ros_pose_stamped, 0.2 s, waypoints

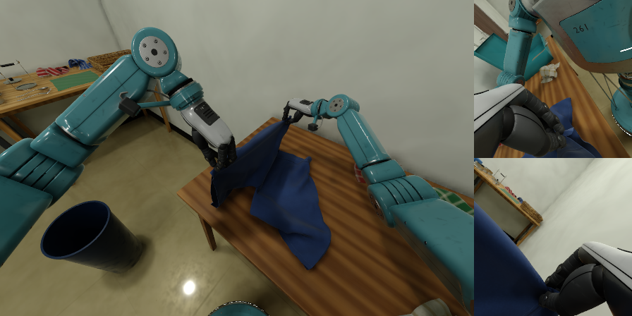R 730 -265 177, 38 20 -91, 80 43 43, 0, tips 15 37 124, 21 49 125, 4 50 125. L 422 14 282, 1 1 -100, 57 82 1, 0, tips 14 -39 125, 21 -54 125, 5 -53 124. Base. Head -6 46. Camera 165 -8 561, 69 -7 -72, -10 -100 0
right_pose: {position: {x: 0.7303, y: -0.2649, z: 0.1774}, orientation: {x: 0.501, y: 0.837, z: 0.186, w: 0.113}}
right_gripper: {position: 0.0000}
right_thumb: {thumb_x: 0.0150, thumb_y: 0.0371, thumb_z: 0.1244}
right_index: {index_x: 0.0213, index_y: 0.0494, index_z: 0.1253}
right_middle: {middle_x: 0.0043, middle_y: 0.0504, middle_z: 0.1250}
left_pose: {position: {x: 0.4218, y: 0.0136, z: 0.2816}, orientation: {x: 0.298, y: 0.955, z: 0.005, w: 0.004}}
left_gripper: {position: 0.0000}
left_thumb: {thumb_x: 0.0143, thumb_y: -0.0394, thumb_z: 0.1247}
left_index: {index_x: 0.0209, index_y: -0.0536, index_z: 0.1252}
left_middle: {middle_x: 0.0052, middle_y: -0.0533, middle_z: 0.1244}
base: {forward: 0.0000, left: 0.0000, turn_left: 0.000}
head: {pan: -0.099, tilt: 0.800}

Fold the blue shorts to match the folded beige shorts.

right_pose: {position: {x: 0.7144, y: -0.2811, z: 0.1634}, orientation: {x: 0.483, y: 0.848, z: 0.188, w: 0.109}}
right_thumb: {thumb_x: 0.0190, thumb_y: 0.0676, thumb_z: 0.1104}
right_index: {index_x: 0.0184, index_y: 0.0296, index_z: 0.1153}
right_middle: {middle_x: 0.0050, middle_y: 0.0410, middle_z: 0.1199}
left_pose: {position: {x: 0.3998, y: -0.0070, z: 0.2637}, orientation: {x: 0.319, y: 0.948, z: 0.014, w: 0.006}}
left_thumb: {thumb_x: 0.0193, thumb_y: -0.0704, thumb_z: 0.1093}
left_index: {index_x: 0.0194, index_y: -0.0345, index_z: 0.1157}
left_middle: {middle_x: 0.0051, middle_y: -0.0440, middle_z: 0.1198}
base: {forward: 0.0001, left: 0.0000, turn_left: 0.000}
head: {pan: -0.096, tilt: 0.799}
